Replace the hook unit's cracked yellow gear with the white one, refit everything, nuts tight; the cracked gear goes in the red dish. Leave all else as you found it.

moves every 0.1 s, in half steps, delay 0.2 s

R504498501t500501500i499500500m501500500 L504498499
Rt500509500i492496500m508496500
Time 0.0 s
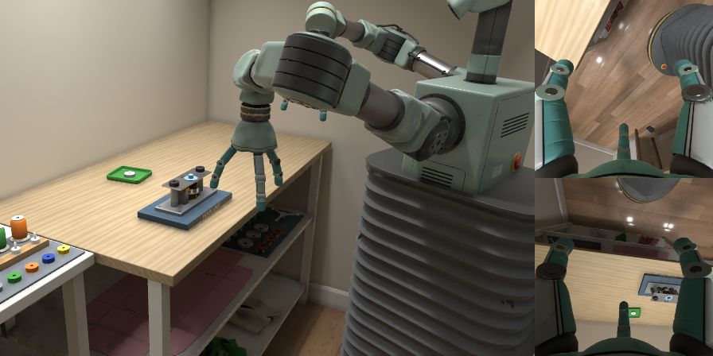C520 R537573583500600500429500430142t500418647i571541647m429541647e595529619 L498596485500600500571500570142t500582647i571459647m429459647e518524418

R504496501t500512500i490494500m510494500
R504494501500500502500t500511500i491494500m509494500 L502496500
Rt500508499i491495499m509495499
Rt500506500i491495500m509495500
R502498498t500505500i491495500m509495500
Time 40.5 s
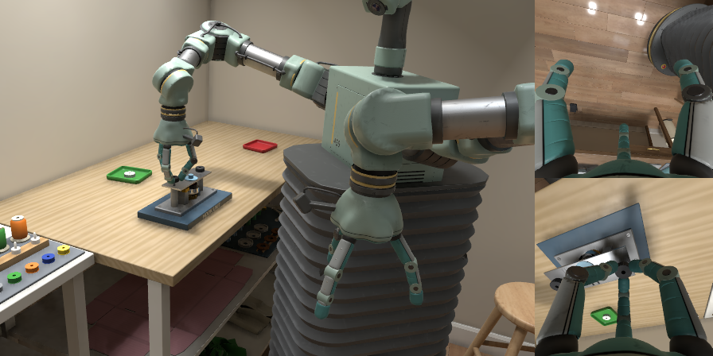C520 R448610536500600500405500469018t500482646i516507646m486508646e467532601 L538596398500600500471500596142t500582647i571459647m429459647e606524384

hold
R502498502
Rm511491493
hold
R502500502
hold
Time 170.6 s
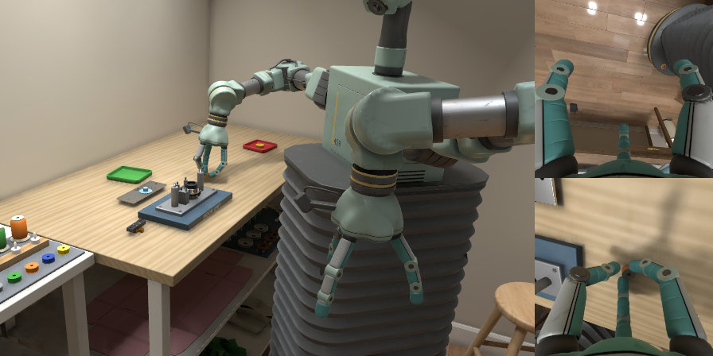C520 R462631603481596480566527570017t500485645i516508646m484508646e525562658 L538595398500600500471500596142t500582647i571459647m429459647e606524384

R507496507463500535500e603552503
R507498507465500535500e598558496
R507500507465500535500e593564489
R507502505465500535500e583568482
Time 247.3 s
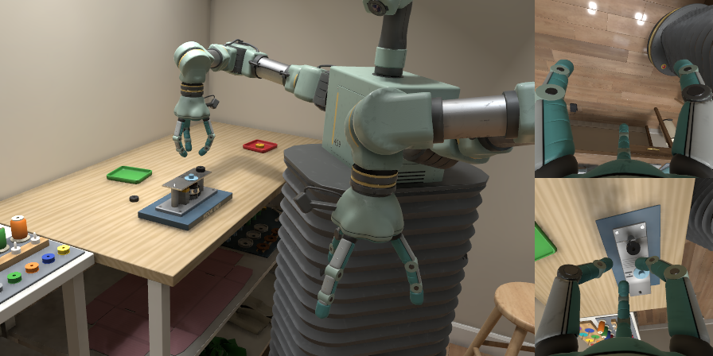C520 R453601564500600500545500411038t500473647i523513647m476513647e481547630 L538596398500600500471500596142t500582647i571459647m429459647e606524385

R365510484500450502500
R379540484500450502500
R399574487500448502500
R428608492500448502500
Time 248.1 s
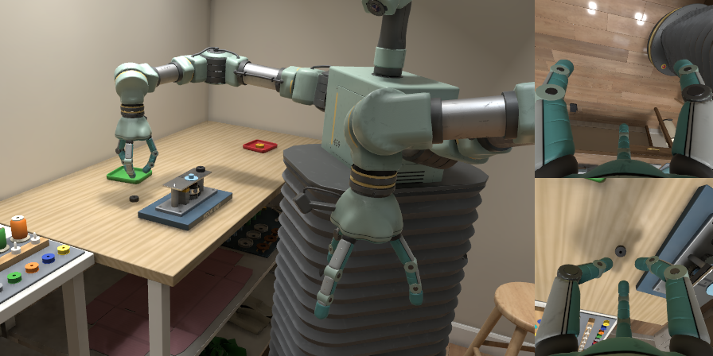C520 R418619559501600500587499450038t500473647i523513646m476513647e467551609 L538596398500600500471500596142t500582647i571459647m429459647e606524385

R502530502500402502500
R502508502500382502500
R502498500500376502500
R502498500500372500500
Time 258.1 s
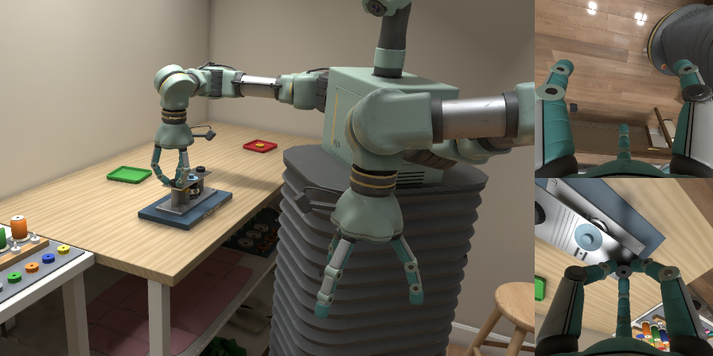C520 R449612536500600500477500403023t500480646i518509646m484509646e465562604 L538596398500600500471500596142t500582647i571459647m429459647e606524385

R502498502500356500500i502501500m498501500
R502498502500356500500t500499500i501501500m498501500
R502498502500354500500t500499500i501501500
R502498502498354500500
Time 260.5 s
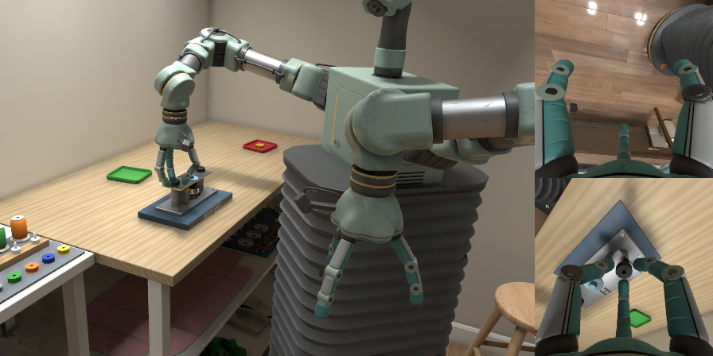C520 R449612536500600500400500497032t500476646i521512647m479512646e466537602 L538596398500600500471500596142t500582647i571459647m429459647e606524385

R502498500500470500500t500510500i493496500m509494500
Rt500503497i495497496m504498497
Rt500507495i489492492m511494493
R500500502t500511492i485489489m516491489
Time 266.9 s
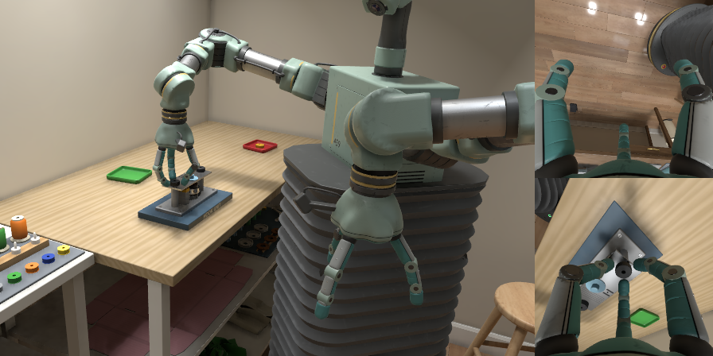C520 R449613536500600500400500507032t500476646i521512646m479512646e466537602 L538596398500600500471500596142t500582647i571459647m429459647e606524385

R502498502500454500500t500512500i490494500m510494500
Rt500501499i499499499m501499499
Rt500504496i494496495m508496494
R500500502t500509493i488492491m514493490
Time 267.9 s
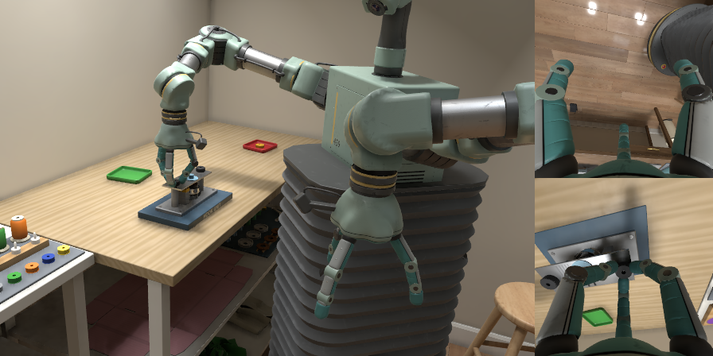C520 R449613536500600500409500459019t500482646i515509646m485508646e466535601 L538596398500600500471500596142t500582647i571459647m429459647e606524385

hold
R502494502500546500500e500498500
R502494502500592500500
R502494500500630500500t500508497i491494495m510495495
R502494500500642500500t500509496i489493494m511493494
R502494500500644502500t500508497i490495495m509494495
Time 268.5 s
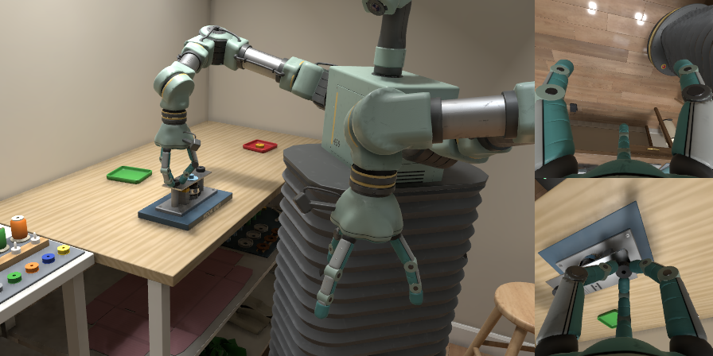C520 R449613536500600501401500487019t500482646i516508646m485509645e466535601 L538596398500600500471500596142t500582647i571459647m429459647e606524385

R500494500500644502500t500509496i489494494m511493494
R502494500500644502500t500510495i487493493m513493493
R500494500500646502500t500511495m514492493
R500494500500646502500
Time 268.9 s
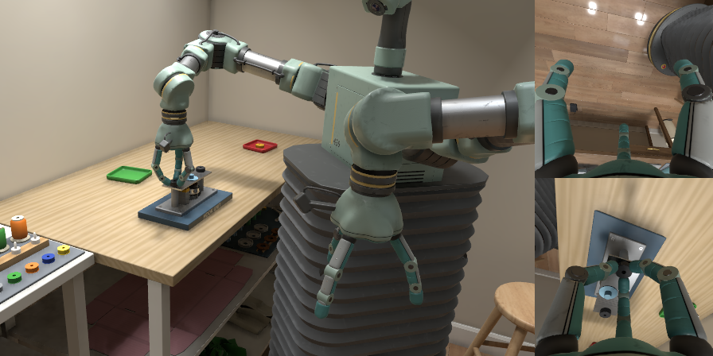C520 R449613536500600501424500564019t500482646i515508646m485509645e466538602 L538596398500600500471500596142t500582647i571459647m429459647e606524385

R500494500500646500500i486492492
R500494502498646500500
R500494502498646502500
R500494502500644502500
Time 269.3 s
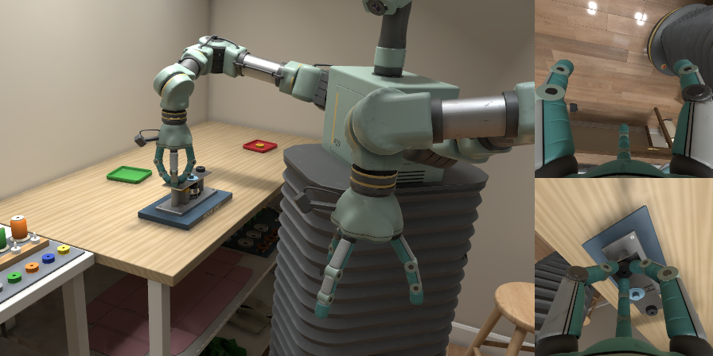C520 R449613536501600501497499600018t500483646i515508646m485509646e465542603 L538596398500600500471500596142t500582647i571459647m429459647e606524385

R500494502500644502500
R500494502500644500500
R500494502500646500500e498516500
R500494502500646500500
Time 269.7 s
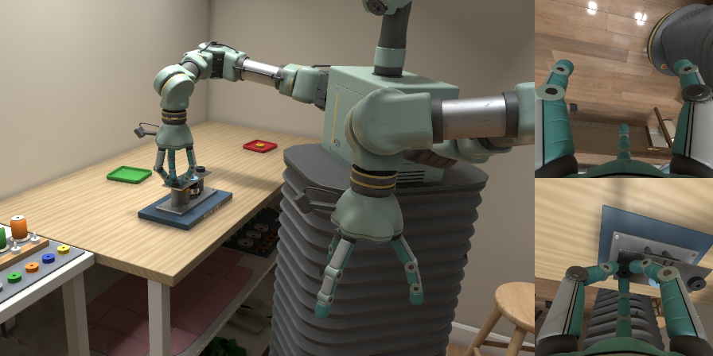C520 R449613536500600500572500569018t500483646i515509646m485509646e465546604 L538596398500600500471500596142t500582647i571459647m429459647e606524385

R502494502500646500500
R502494502500646500500
R502494502500646500500
R502494502500644500500
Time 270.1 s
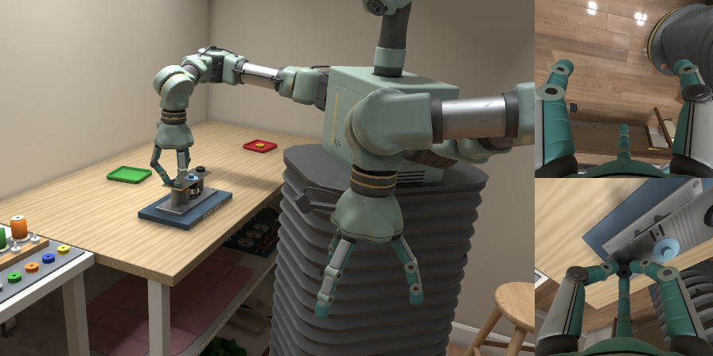C520 R449613536500600500600500492018t500483646i515508646m485509646e465550604 L538596398500600500471500596142t500582647i571459647m429459647e606524385

R502494502500644500500
R502494502500644500500
R502494502500646500500
R502494502500646500500
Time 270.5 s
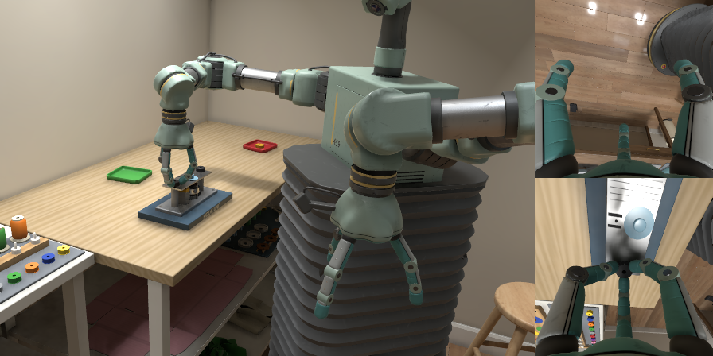C520 R449613536500600499561500421018t500483646i516508646m486509646e465555605 L538596398500600500471500596142t500582647i571459647m429459647e606524385

R504494503500638500500i485493492m512491492
R504494501500602500500
R504494501500560500500t500508496i488495494m509493494
R502494500500528500500t500503499i496498499m504498499
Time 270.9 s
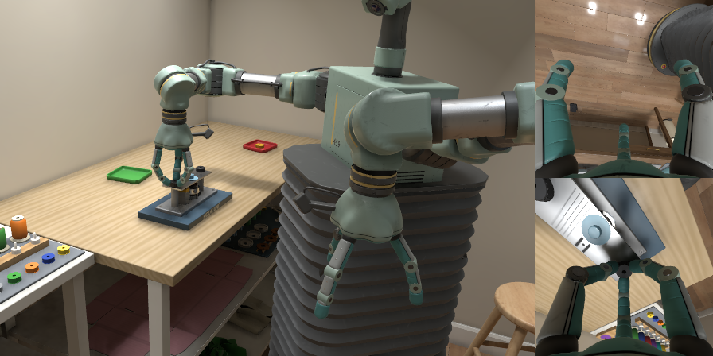C520 R449613536500600500484500401018t500483646i516508646m486508646e465560604 L538596398500600500471500596142t500582647i571459647m429459647e606524385

R502494500500506500500t500499500i501500500m500501500
R502494500500460500500t500498500i502501500m499502500
R502496502500412500500t500497499i503501499m498502499
R502498502500374500500t500497500i504502500m498502500
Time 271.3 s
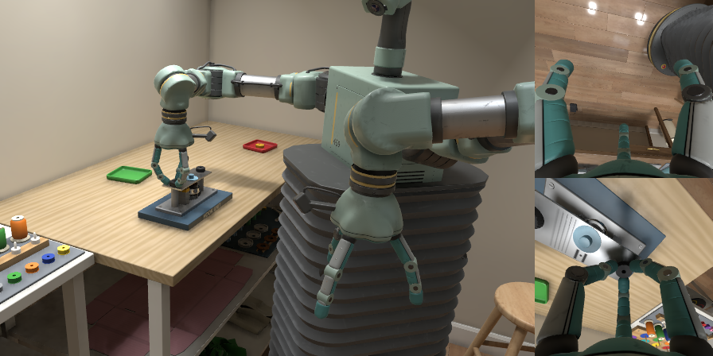C520 R449613536500600500467500406021t500481646i517509646m484509646e465562604 L538596398500600500471500596142t500582647i571459647m429459647e606524385

R502500502500360500500i503501500
R502498502500356500500t500498501i502502501m497502501
R502498502500356500500t500498500m497501500
R501498504500356500500t500498500m497501500
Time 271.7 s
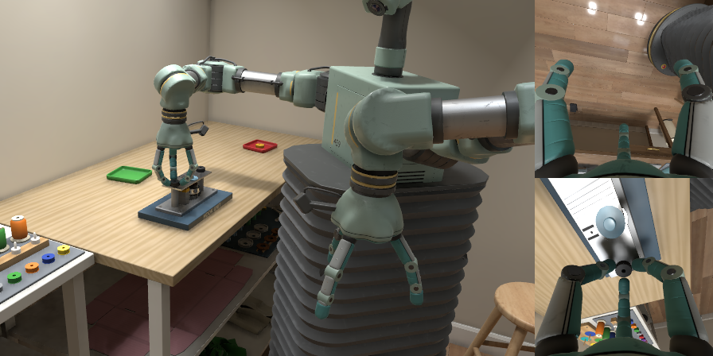C520 R449612536500600500534500406027t500478646i520510646m482511646e465558604 L538596398500600500471500596142t500582647i571459647m429459647e606524385

R502498502500356500500i501501500
R502498502500354500500
R502498502500354500500
R502498502500354500500
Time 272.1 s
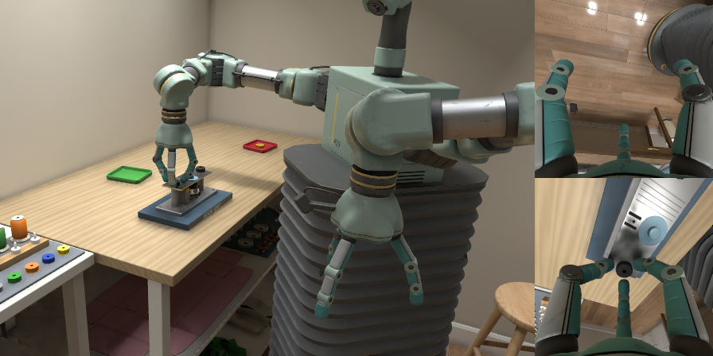C520 R449612536500600500593500462032t500476646i521512646m479512646e465553605 L538596398500600500471500596142t500582647i571459647m429459647e606524385

R502498502500356500500
R502498502500356500500
R502496502500356500500
R502498502500354500500
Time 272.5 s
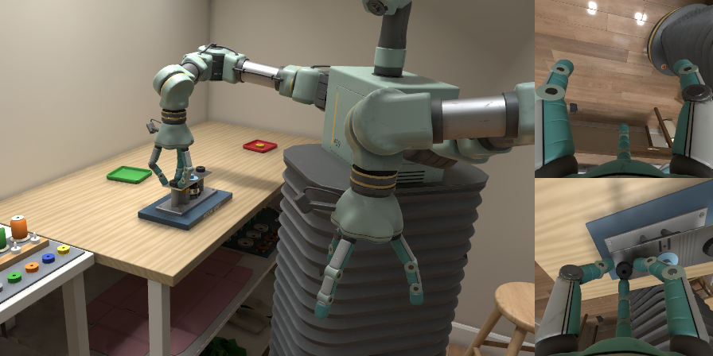C520 R449613536500600500590499544032t500476646i521512646m479512646e465548604 L538596398500600500471500596142t500582647i571459647m429459647e606524385

R502496502500354500500
R502498502498354500500
R502496502498356500500
R502498502500356500500
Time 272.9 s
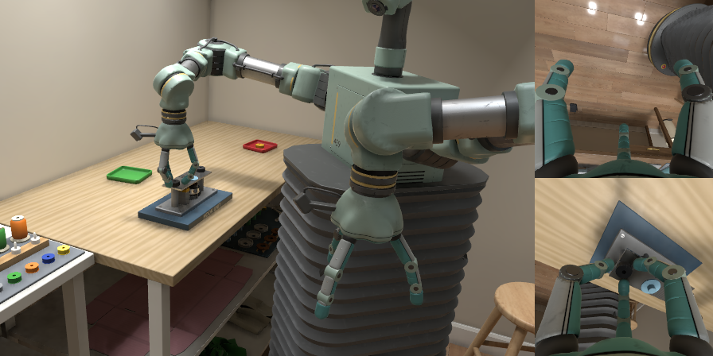C520 R449612536500600501527499596032t500476646i521512646m479512646e465544603 L538596398500600500471500596142t500582647i571459647m429459647e606524385

R502498502500356500500
R502498502500356500500
R502498502500354500500
R502498502500354500500
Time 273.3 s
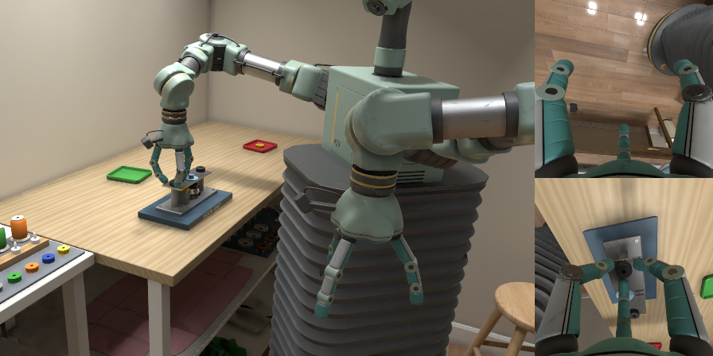C520 R449612536500600501447500585032t500476646i521512646m479512646e466540603 L538596398500600500471500596142t500582647i571459647m429459647e606524385

R502498502500354500500
R502498502500356500500
R502498500500362500500t500504500i497498500m503498500
R502498502500396500500t500511500i490495500m510494500
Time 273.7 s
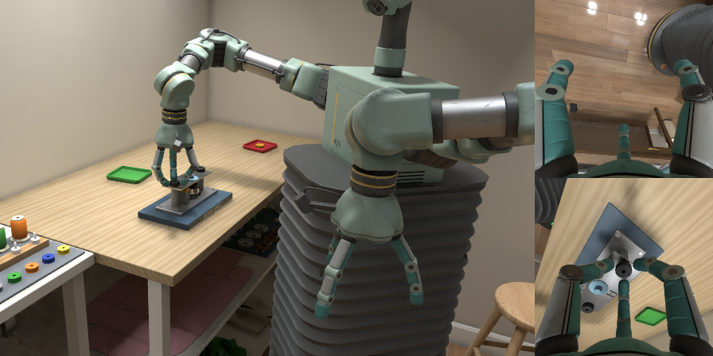C520 R449612536500600500401500517032t500476646i521512646m479512646e466537602 L538596398500600500471500596142t500582647i571459647m429459647e606524385

R502496502500434500500t500511500i490495500
R502498502500470500500t500508500
R500498502t500502497i498498497m504498496
Rt500507494i492494493m510495492
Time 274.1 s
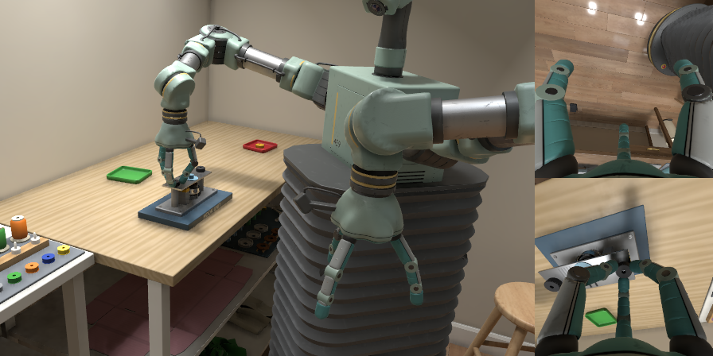C520 R449612536500600500408500461020t500482648i515509648m484509648e467535601 L538596398500600500471500596142t500582647i571459647m429459647e606524385

Rt500511492i487491490m516492489
Rt500511494i487492492m515492492
Rt500507497i493496496m509496496
R502496502500526500500
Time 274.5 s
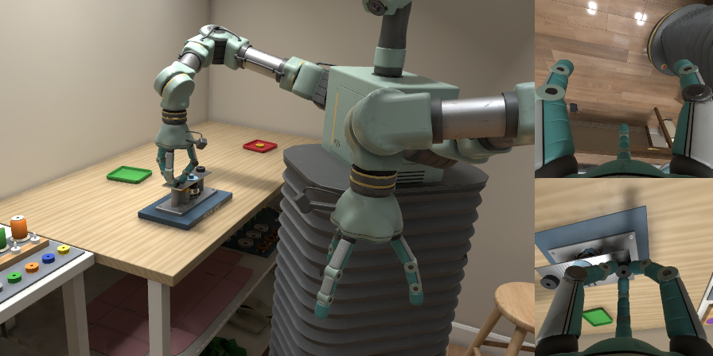C520 R449613536500600500409500458018t500482645i515508645m485508645e467535601 L538596398500600500471500596142t500582647i571459647m429459647e606524385

R502496502500570500500
R502496502500612500500i492496496e498508502
R502496502500634500500m508495496
R500496500500642500500
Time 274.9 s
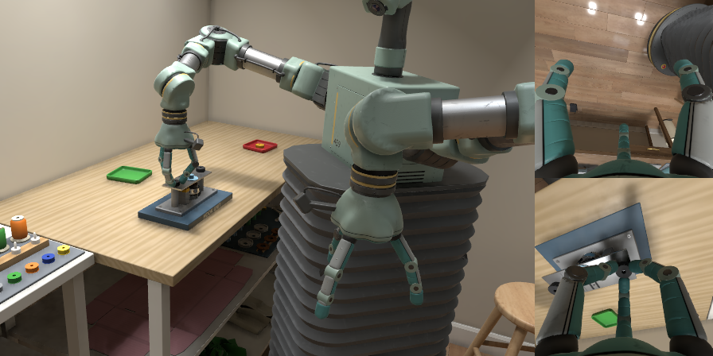C520 R449613536500600501402500479019t500482646i516508645m485509645e466535601 L538596398500600500471500596142t500582647i571459647m429459647e606524385

R500496500500644500500t500508496i489496495m509493495
R502496502500646502500t500510496i488495494m510492494
R502496502500646502500t500511495i487494493m512491493
R502496502500646502500
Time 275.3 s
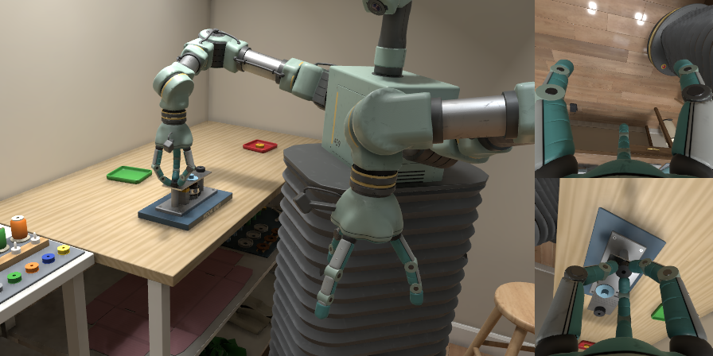C520 R449613536501600501417500556019t500482645i515508645m485509646e466538602 L538596398500600500471500596142t500582647i571459647m429459647e606523385

R502498502500644500500
R502496502500644500500
R502496502500644500500
R502496502500646502500
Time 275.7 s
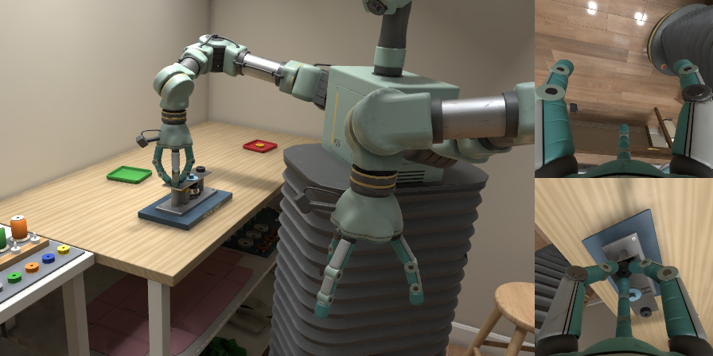C520 R449613536500600501486499599018t500482645i515508645m485509645e466541603 L538596398500600500471500596142t500582647i571459647m429459647e606524384

R502496502500646502500
R502496500500646502500
R502498500500646500500
R502496500500644500500e498522502
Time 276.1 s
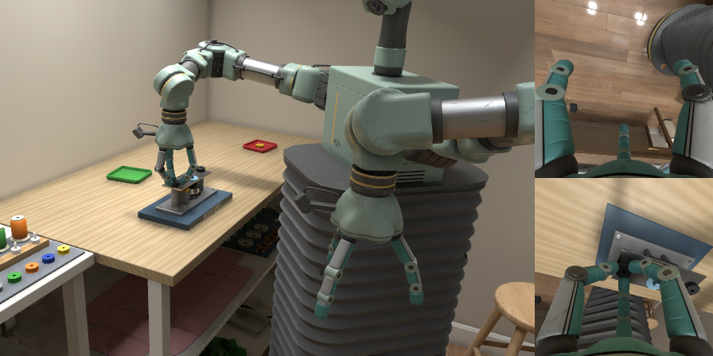C520 R449613536500600500565500576018t500482645i515508645m485509645e465545604 L538596398500600500471500596142t500582647i571459647m429459647e606524385

R502496502500644500500i487495493m512490492
R502496502500644500500
R502498500500646500500
R502498500500646500500
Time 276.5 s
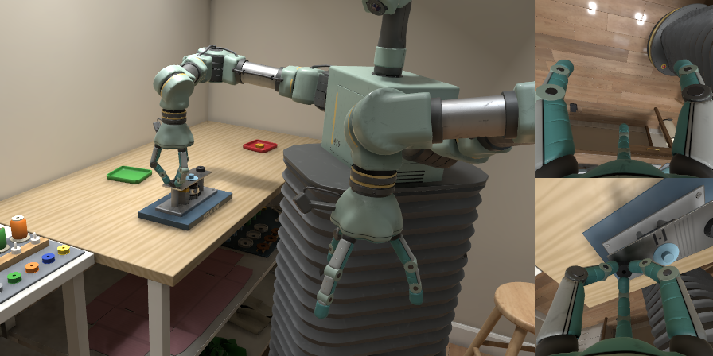C520 R449613536500600500600500503018t500482645i515508645m485509645e465549604 L538596398500600500471500596142t500582647i571459647m429459647e606524385

R502498500500646500500
R502496502500644500500
R502496502500644500500m511492493
R502496500500646502500
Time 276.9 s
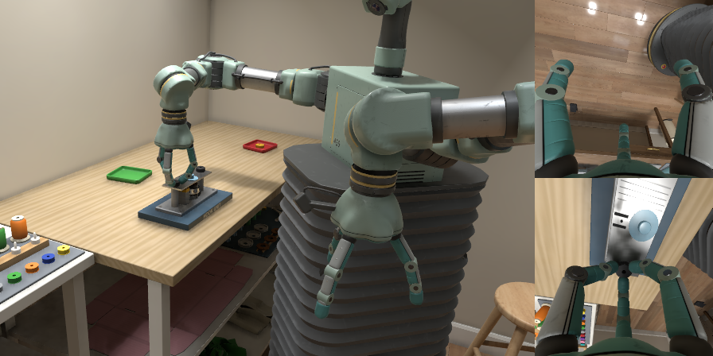C520 R449613536500600500569500428018t500482645i515508645m485508645e465554604 L538596398500600500471500596142t500582647i571459647m429459647e606524385

R502498500500646502500
R502498500500622500500
R502498500500580500500
R500496500500542500500t500505498i493497497m506496497
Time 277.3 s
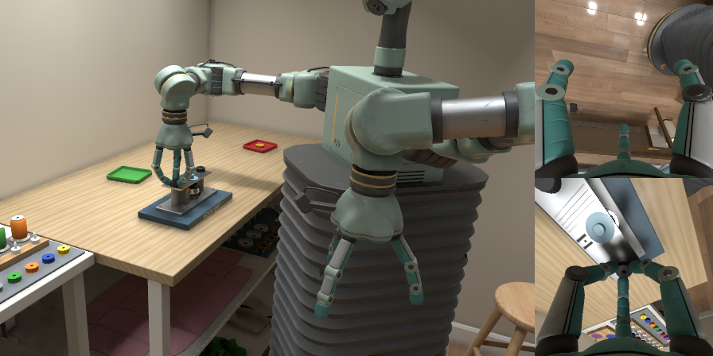C520 R449613536500600500492500400018t500482645i515508645m485507645e465560604 L538596398500600500471500596142t500582647i571459647m429459647e606524385

R500496500500520500500t500499500i500499500m501500500
R500496502500484500500t500499500i501501500m499501500
R502498502500436500500t500498500i502502500m498501500
R502498502500390500500t500498500i502502500m497502500
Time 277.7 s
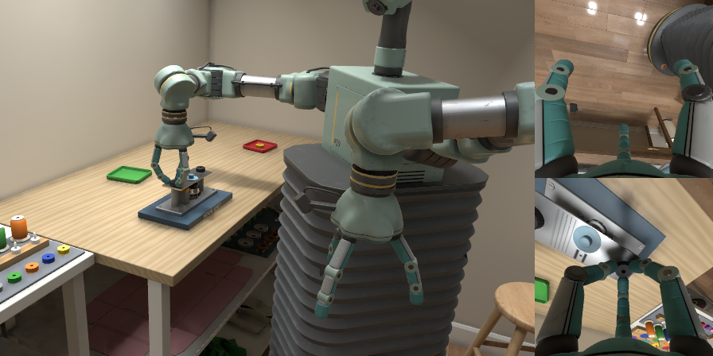C520 R449613536500600500466500406020t500480646i516508646m484508645e465562604 L538596398500600500471500596142t500582647i571459647m429459647e606524385

R502498502500364500500m498501500
R502498502500356500500i502501500
R502498502500356500500t500499500m499501500
R502498502500356500500t500499500
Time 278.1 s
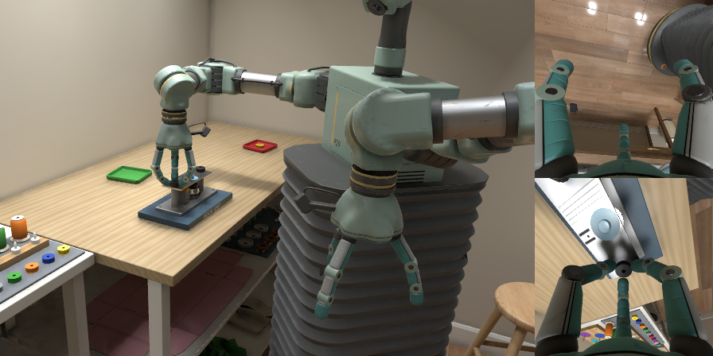C520 R449613536500600500525500403026t500478646i518510646m482509645e465559604 L538596398500600500471500596142t500582647i571459647m429459647e606524385

R502498502500356500500t500498500i502501501m498502501
R502498502500356500500m498502501
R502498502500356500500i502501501m498502501
R502498502500354498500
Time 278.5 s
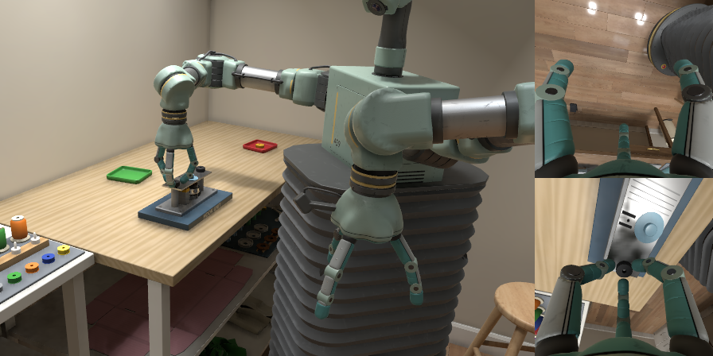C520 R449613536500600500588500453029t500477646i520511646m481510646e465554604 L538596398500600500471500596142t500582647i571459647m429459647e606524385

R502496502500354500500i501501500
R502496502500354500500
R502498502500356500500
R502498502500356500500
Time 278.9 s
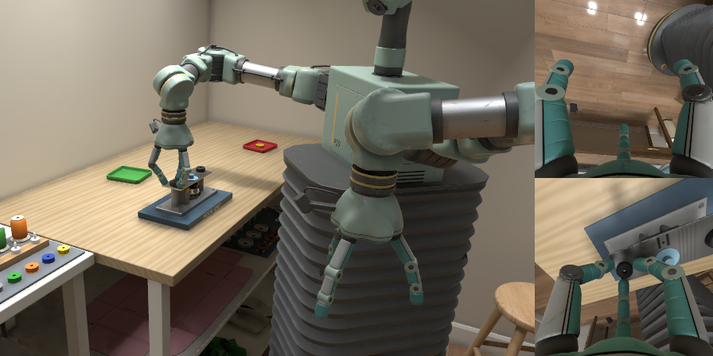C520 R449613536500600500594500534031t500476646i521512647m479512646e465549604 L538596398500600500471500596142t500582647i571459647m429459647e606524385

R502498502500356500500
R502496502500354500500
R502498502500354500500
R502498502500354500500
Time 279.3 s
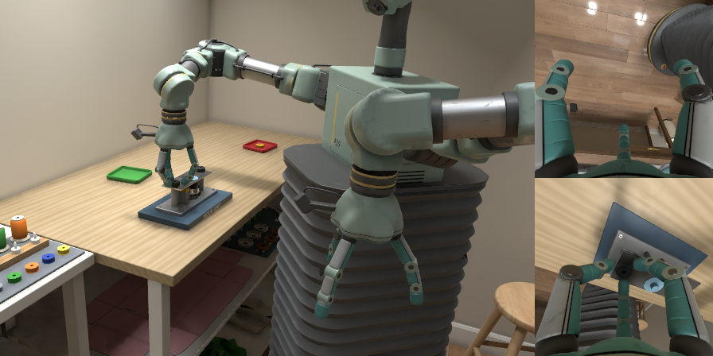C520 R449613536500600500537500593032t500476646i521512646m479512646e465545604 L538596398500600500471500596142t500582647i571459647m429459647e606524385

R502498502500356500500
R502498502500378500500t500507500i493496500m506497500
R502498502500416500500t500511500i490494500m510495500e501482494
R502498502500454500500t500511500i490494500m510495500
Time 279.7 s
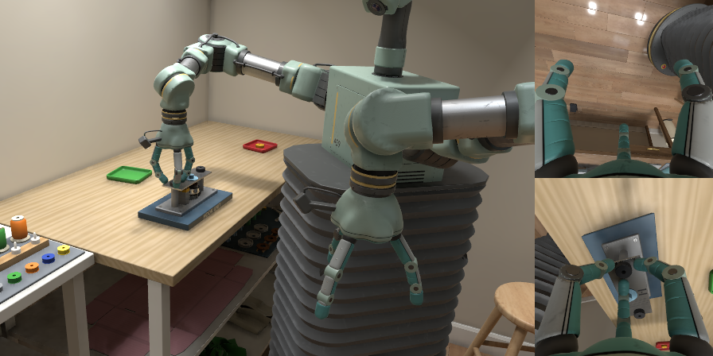C520 R449613536500600501456499590032t500476646i521512646m479512646e466541603 L538596398500600500471500596142t500582647i571459647m429459647e606524385

Rt500500499i498499499m502499499
Rt500504496i493496494m508496494
Rt500509494i487492491m514492491
Rt500507496i490494494m511494494
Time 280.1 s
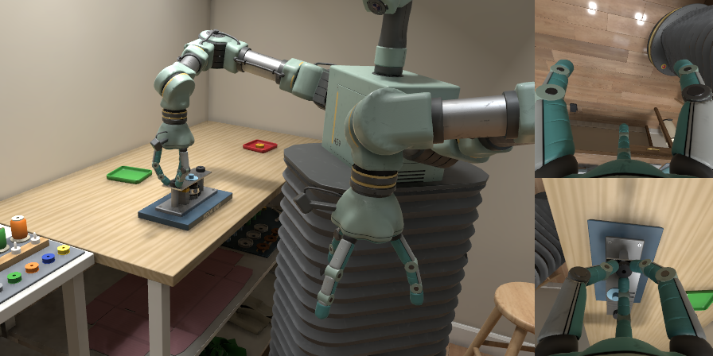C520 R449613536500600501432499574021t500482647i516509648m483509647e466538602 L538596398500600500471500596142t500582647i571459647m429459647e606523384

Ri492495495m510495495
R502496502500506500500
R502496502500544500500
R500496502500586500500
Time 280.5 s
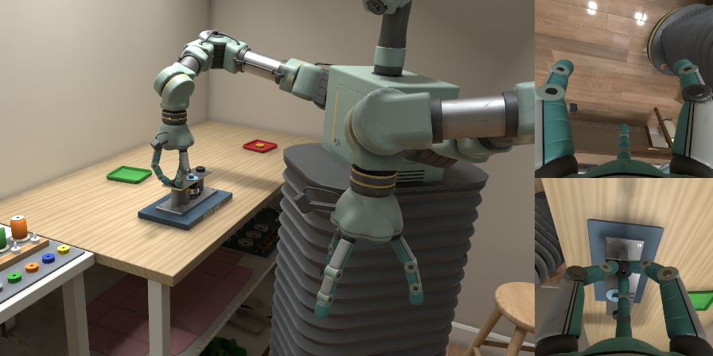C520 R449613536500600501433499574019t500483645i515509646m484509646e466538602 L538596398500600500471500596142t500582647i571459647m429459647e606523384

R500496500498620500500
R500496502498632500500
R500496502500636502500t500508497i489494495m510493494
R500496502500636500500t500509496i488493494m512492493
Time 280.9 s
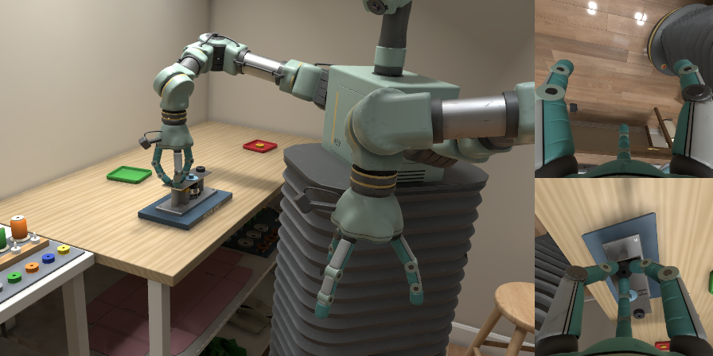C520 R449613536501600500474500597019t500483645i516508645m485510646e466540603 L538596398500600500471500596142t500582647i571459647m429459647e606523384

R500496502500638500500t500510496i486493493m514491492
R500496502500638500500
R502496502500638500500
R502496502500636500500i487492493
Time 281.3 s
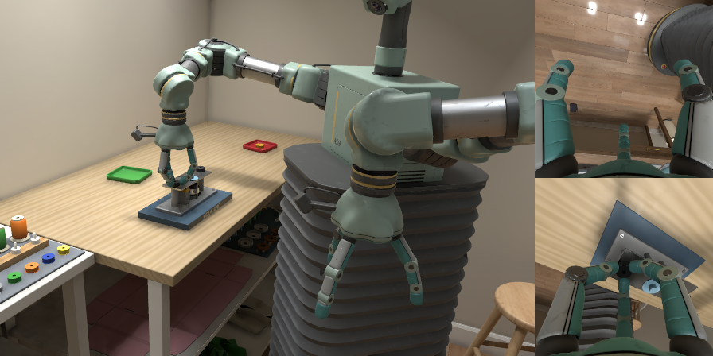C520 R449613536501600500550500587019t500483645i515508645m485509646e465544604 L538596398500600500471500596142t500582647i571459647m429459647e606523384

R502496502500636500500
R502496502500636500500
R502496502502638500500
R502496502502638500500
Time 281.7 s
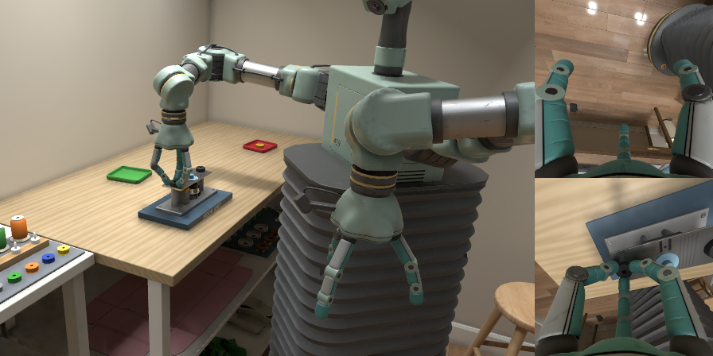C520 R449613536501600500597499526018t500483645i515508646m485509646e465548604 L538596398500600500471500596142t500582647i571459647m429459647e606523384

R502496502500638500500
R502496502500636500500
R502496502500636500500t500510495i485493492m512490492
R502496502500636500500e498524498
